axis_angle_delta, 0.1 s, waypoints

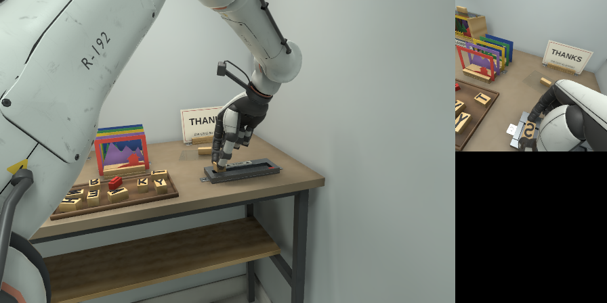R 707 -161 852, -22 33 -92, 95 27 -13, 19, tips 21 39 177, 22 96 178, 9 63 90, -14 61 80, -31 59 73. Camera -68 -178 1125, 95 -1 -31, -2 -100 -4

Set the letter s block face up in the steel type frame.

position: 0.1 0.1 -0.6; rotation: -0.15 0.93 -0.34 0.5; gripper: 0.5; thumb: 0.1 0.6 -0.1; index: 0.1 -0.6 -0.1; middle: 0.0 0.0 0.0; ring: 0.0 0.0 -0.2; little: 0.0 0.0 -0.1
